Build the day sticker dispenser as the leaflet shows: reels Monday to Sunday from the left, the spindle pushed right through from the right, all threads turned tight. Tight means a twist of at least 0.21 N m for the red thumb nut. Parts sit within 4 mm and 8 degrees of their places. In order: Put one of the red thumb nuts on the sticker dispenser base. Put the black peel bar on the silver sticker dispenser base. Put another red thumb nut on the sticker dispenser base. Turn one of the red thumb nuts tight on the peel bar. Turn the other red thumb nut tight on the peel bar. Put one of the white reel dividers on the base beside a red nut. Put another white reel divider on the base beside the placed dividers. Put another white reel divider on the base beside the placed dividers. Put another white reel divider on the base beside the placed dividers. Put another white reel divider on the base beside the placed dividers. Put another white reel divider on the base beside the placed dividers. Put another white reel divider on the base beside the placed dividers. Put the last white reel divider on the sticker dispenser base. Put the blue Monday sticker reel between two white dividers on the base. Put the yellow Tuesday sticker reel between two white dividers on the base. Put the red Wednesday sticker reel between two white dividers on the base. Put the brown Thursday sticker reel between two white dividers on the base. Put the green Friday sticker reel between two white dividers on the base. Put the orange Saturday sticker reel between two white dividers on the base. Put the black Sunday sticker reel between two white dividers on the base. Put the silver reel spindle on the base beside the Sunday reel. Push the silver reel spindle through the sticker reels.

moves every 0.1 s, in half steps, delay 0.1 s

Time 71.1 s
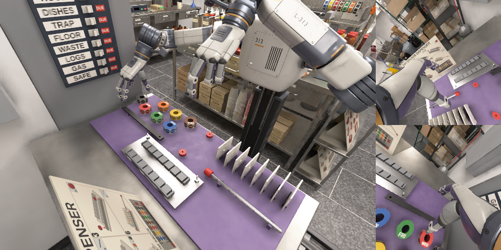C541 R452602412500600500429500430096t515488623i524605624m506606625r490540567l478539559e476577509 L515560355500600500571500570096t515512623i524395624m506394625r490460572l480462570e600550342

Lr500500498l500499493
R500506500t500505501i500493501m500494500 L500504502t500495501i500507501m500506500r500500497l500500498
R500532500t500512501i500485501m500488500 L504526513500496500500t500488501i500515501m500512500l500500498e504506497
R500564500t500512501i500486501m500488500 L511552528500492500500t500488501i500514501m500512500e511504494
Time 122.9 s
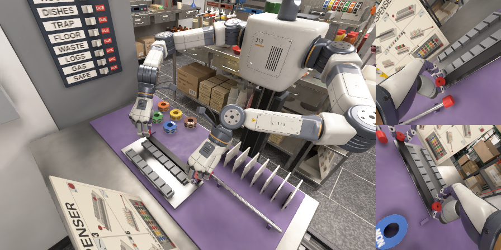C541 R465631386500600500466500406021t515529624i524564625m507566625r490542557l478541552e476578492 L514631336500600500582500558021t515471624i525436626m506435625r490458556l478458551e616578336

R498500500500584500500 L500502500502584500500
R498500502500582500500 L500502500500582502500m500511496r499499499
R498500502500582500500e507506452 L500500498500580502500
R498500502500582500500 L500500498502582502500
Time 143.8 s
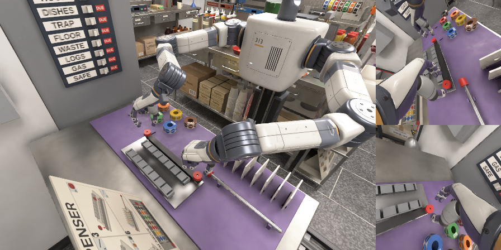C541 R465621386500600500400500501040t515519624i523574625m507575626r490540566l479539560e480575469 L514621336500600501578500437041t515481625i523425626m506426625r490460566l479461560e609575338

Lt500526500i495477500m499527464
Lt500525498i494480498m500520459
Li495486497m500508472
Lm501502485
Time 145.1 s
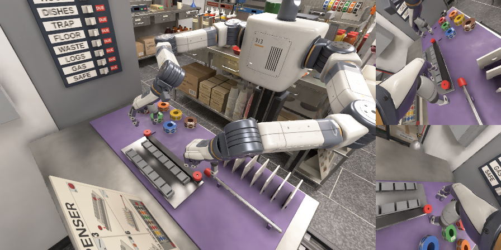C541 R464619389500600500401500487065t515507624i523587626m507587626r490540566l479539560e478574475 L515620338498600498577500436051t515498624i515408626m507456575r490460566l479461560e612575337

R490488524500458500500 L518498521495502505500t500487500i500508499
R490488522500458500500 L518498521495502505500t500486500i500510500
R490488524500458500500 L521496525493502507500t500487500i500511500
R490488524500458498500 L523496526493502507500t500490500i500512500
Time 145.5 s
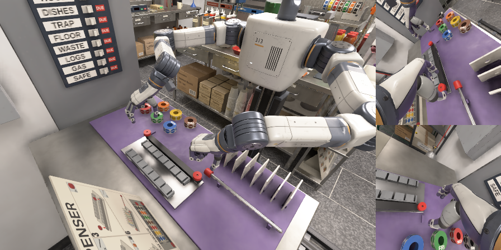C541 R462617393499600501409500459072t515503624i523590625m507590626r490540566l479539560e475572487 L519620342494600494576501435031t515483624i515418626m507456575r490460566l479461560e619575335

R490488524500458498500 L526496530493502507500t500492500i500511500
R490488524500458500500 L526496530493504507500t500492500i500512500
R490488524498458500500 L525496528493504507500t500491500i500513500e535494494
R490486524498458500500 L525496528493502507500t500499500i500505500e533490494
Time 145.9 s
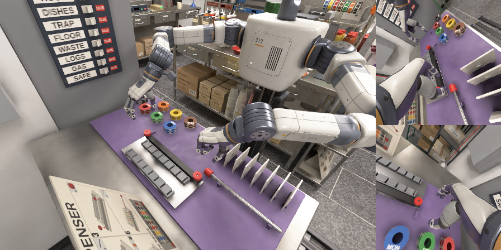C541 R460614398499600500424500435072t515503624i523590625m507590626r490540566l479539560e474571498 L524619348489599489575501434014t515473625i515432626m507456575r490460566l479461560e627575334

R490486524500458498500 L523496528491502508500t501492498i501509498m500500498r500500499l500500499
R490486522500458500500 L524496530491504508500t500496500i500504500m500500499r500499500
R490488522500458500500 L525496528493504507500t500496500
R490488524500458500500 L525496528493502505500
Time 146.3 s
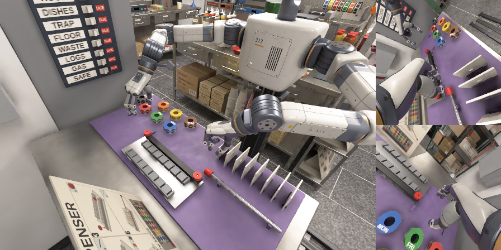C541 R458612403499600500446500416072t515503624i523590625m507590626r490540566l479539560e475570506 L529618354483597483573501432006t515468624i515439626m507456574r490460566l479461559e633574333

R488488525500458500500 L525496528493502505500t500492498i501509497r500500499
R490488524500458500500e503488526 L523496528493502507500t500499500i500500499r500501500
R490488524500458500500e504494522 L523498526493504507500i500499500l500500501
R490486524500458500500e504498520 L525498526493504507500
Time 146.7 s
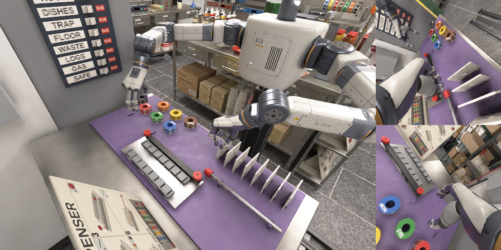C541 R456609408499600500473500404072t515503624i523590625m507590626r490540566l479539560e475568512 L533617359478595479572501431002t515465624i516441625m507456574r490460566l479461559e639573333

R490488522500458498500e502500512 L523496526493502507500
R490490524500458500500 L525500528493502505500
R488486523500458500500 L520496523493502505500
R490488524500460500500 L518498519495502505500
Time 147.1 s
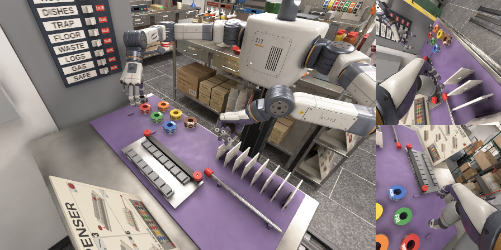C541 R454607412499600500502500400072t515503624i523590625m507590626r490540566l479539560e476569514 L538617364473593474571501430004t515467624i516440625m507456574r490460566l478461560e644573333

R491488520500466500500 L513498516495502505500
R495492515500472500500 L513498514
L513498514496502503500
R498500502502494500500 L513502514496502503500
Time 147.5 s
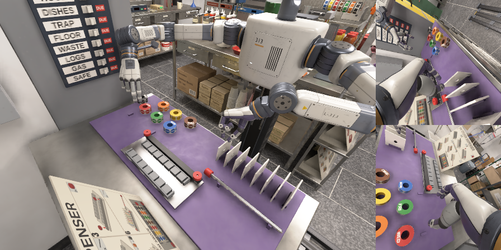C541 R453605415500600499521499402072t515503624i523590625m507590626r490540566l479539560e476569513 L540616367471591472570501429004t515467624i516440625m507456574r490460566l478461560e646573333

L508520509
L503542504
L500552500
L500548500e500512502
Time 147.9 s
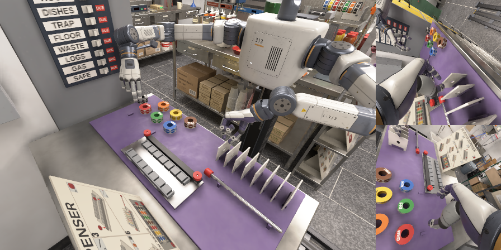C541 R453605415500600500521500402072t515503624i523590625m507590626r490540566l479539560e476569513 L541623368470591471570500429004t515467624i516440625m507456574r490460566l478461560e647576334

L500530500e502504500
L500512500e500502500
hold
hold
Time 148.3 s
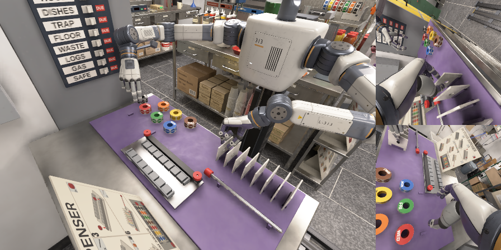C541 R453605415500600500521500402072t515503624i523590625m507590626r490540566l479539560e476569513 L541626368470591471570500428004t515467624i516440625m507456574r490460566l478461560e647577334

hold
L498500500t500496500i501504500
L498500502
Lt500496500i500505500
Lt500496500i500505500
Lt500496500i500505500
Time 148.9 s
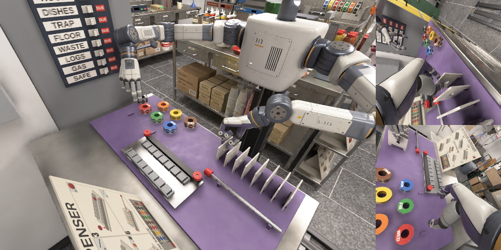C541 R453605415500600500521500402072t515503624i523590625m507590626r490540566l479539560e476569513 L541626368470591471570500428000t515463624i516444626m507456574r490460566l478461560e647577334

L498494500500500502500t500496500i501505500
L487472498503500504500t500497499i501504499l500500499
L471448497505498505500t500493497i501508497m500500498r500499498l501499498
L436452495510498510500t501490496i502510496m500500497r500500497l501500497
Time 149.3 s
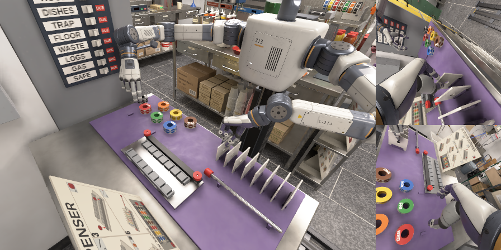C541 R453605415500600500521500402072t515503624i523590625m507590626r490540566l479539560e476569513 L540623368468591472570502429000t515462625i517446626m507456574r490460566l478461560e645576333

L406470495517498515500m500500497r500500497l501499497
L385488495522498518500t502489496i502510496m500500497r500500497
L383492493522498520500t501489497m500500497r500500497l501500498
L383494493520498523500m500500497r500500497l500500498
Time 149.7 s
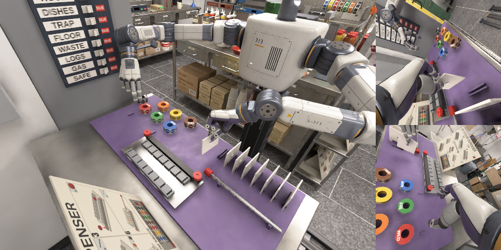C541 R453605415500600500521500402072t515503624i523590625m507590626r490540566l479539560e476569513 L521617368460590482570518431000t515461624i517447626m507456570r490460562l479460556e631580334

L385494495520498523500t501490497m500500497r500500497l500500498e422530518
L383494495520498523500
L383494493520498521500i501511496m500500497r500499497l500499498
L381494493520498521500
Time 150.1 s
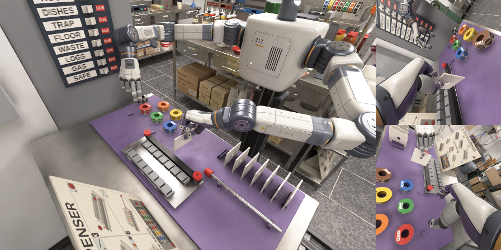C541 R453605415499600500521500402072t515503624i523590625m507590626r490540566l479539560e476569513 L497616367447585495567537436000t515460624i517447626m507456567r490460559l479460554e615587339

L383494495520496523500m500500497l500499498
L383496495520496523500
L389502494520496521500t502490497m500499498r500499499l500499498
L418516495515498516500
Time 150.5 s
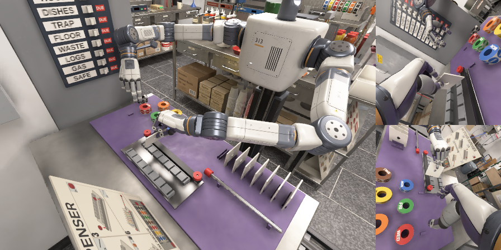C541 R453605415499600500521500402072t515503624i523590625m507590626r490540566l479539560e476569513 L473614366436577505561555443000t515460624i516447626m507456564r490459557l478459552e596597351

L449532497510498510500
L477530498r500499499
L492516499
L498504498
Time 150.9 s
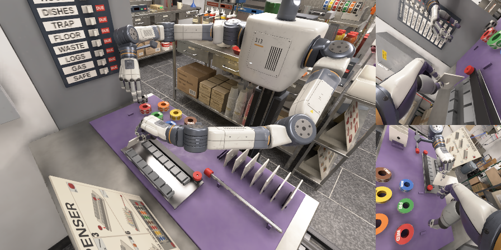C541 R453605415500600500521500402072t515503624i523590625m507590626r490540566l479539560e476569513 L463619366432572510558562448000t515461624i516447626m507455563r490458556l478458551e589601359

L498500500500500502500
hold
hold
hold
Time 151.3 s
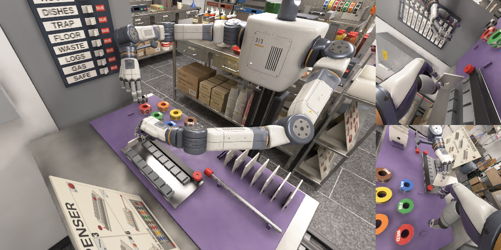C541 R453605415500600500521500402072t515503624i523590625m507590626r490540566l479539560e476569513 L463619366431572510558563448000t515461624i516447626m507455563r490458556l478458551e589601360

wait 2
L504508499
L506514497500498502500
L506514497
L502508498
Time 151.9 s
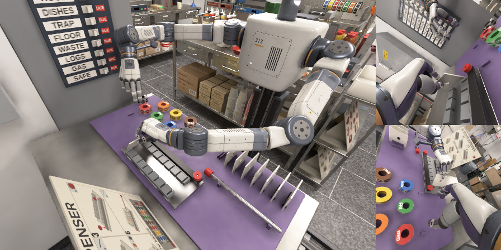C541 R453605415500600500521500402072t515503624i523590625m507590626r490540566l479539560e476569513 L464621365430571509558563448000t515461624i516447626m507455563r490458556l478458551e590603360

L500506498
L500506500
L502506500
L504504497
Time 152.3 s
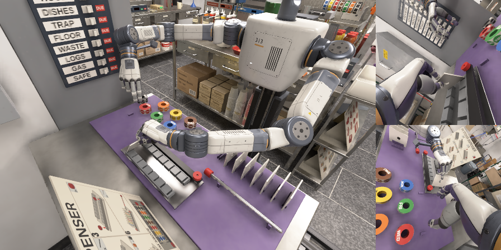C541 R453605415500600500521500402072t515503624i523590625m507590626r490540566l479539560e476569513 L464622365430571509558563448000t515461624i516447626m507455563r490458556l478458551e590604360

L503504495
L504502497
L502504500
L500502500498500498500
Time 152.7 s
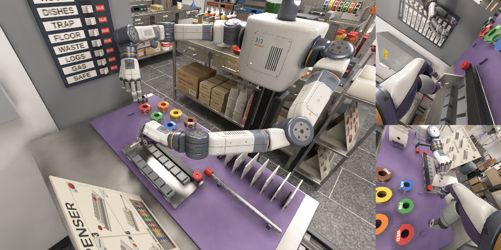C541 R453605415500600500521500402072t515503624i523590625m507590626r490540566l479539560e476569513 L465623364430571509558563448000t515461624i516447626m507455563r490458556l478458551e590604360

L493498507490500490500e492470487
L488492512480500481500e482444477
L484490515475500476500
L485494517475500474500
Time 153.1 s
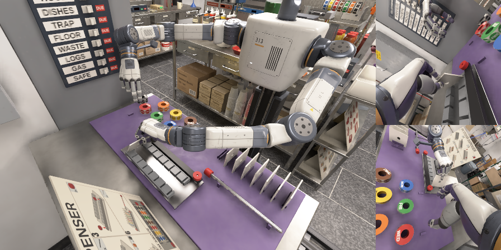C541 R453605415500600500521500402072t515503624i523590625m507590626r490540566l479539560e476569513 L463622366438579501564551442000t515461624i516447626m507455563r490458556l478458551e588596357

L483496517475500474500t503490496r499499500
L484498515475500476500
L490500510483500485500
hold
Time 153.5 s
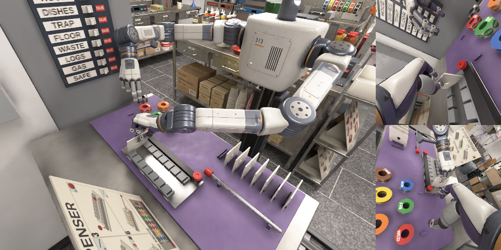C541 R453605416500600500521500402072t515503624i523590625m507590626r490540566l479539560e476569513 L461622369451586488570531436000t515461624i516447626m507455563r490457556l478458551e581585358

hold
hold
L491504508490502488500
L482508513480502477500
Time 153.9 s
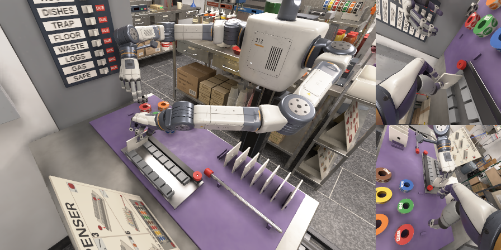C541 R453605415499600500521500402072t515503624i523590625m507590626r490540566l479539560e476569513 L460622369453587486570528435000t515460624i516447626m507455563r490457556l478458551e580584359

L481512516475500476500
L486512511481500483500
L495506505490500490500
L500502500
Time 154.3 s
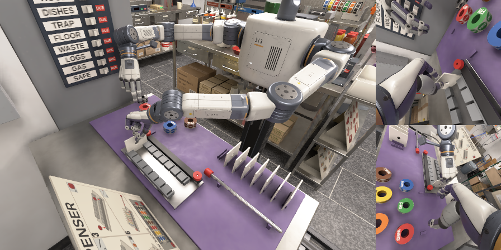C541 R453605416500600500521500402072t515503624i523590625m507590626r490540566l479539560e476569513 L458624371464590475572510432000t516461624i516447626m507455563r490457556l478458551e572578365

hold
hold
hold
Lt502492498i501508498
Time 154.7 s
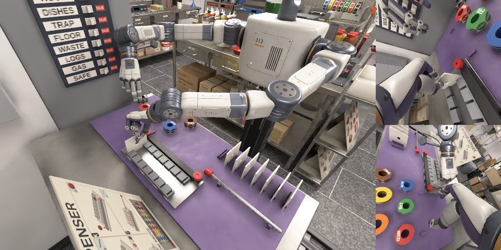C541 R453605415500600500521500402072t515503624i523590625m507590626r490540566l479539560e476569513 L458624371465590475573510432000t516461624i516447626m507455563r490457556l478458551e572577365

L500502500t501497499i501503499
Lt500501500i500499500
Lt500503500i500497500
Lt500505500i499495500
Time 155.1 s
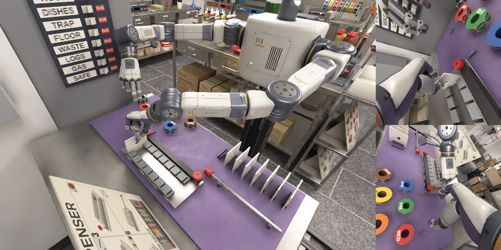C541 R453605415500600500521500402072t515503624i523590625m507590626r490540566l479539560e476569513 L458624371465590475573510432000t515462624i516445626m507455563r490457556l478458551e572578365

Lt500506500i499493499m500501505r500502503l500502504
Lt500503500m500501504r501503504l500501503
Li500497500m500501508r500501505l501502506
L502494500m500500504r500501503l501501503
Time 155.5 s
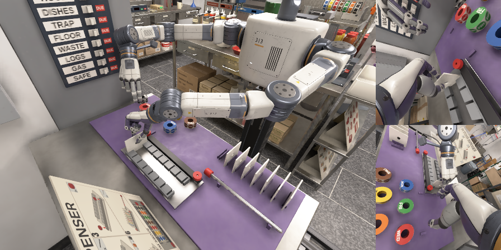C541 R453605415500600500521500402072t515503624i523590625m507590626r490540566l479539560e476569513 L458624371465590475573510432005t515467624i516439625m507456568r490460560l478460554e572578365

L506468499m499499504r500500502l500500502
L518442497m499500502r500500502l500500502e519462468
L552444493498500500500m500500502r500500502
L590468490498500498500m500500502r500500502
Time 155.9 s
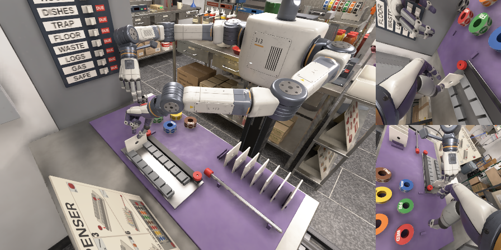C541 R453605416500600500521500402072t515503624i523590625m507590626r490540566l479539560e476569513 L462616370464590474573509432004t515467624i516439626m506456572r490459563l478460557e576572359

L616490487497502496500m500500502r500500502l501500502
L621498486m500500502r500500502
L622504488499502496500r500500502e607488432
L620504488499502496500
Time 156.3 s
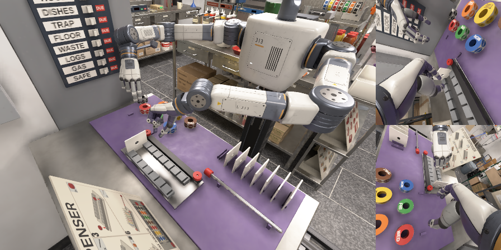C541 R453605415500600500521500402072t515503624i523590625m507590626r490540566l479539560e476569513 L485615368465590473572507431004t515467624i516439626m506456574r490460565l479461559e597570343

L618502489499502496500
L620504488499502496500
L622504488499502496500
L622504488497502496500e607492476
